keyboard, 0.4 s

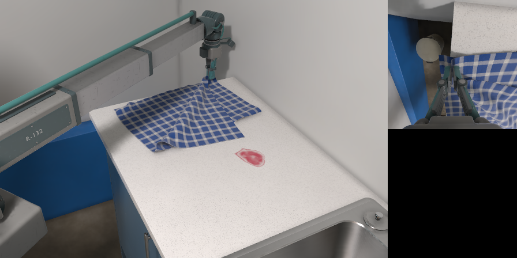R 73 779 1483, 0 100 0, 55 0 -84, 2. Base. Camera 1726, 0 58 82, 100 -1 0

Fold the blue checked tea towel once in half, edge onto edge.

> f4 x2
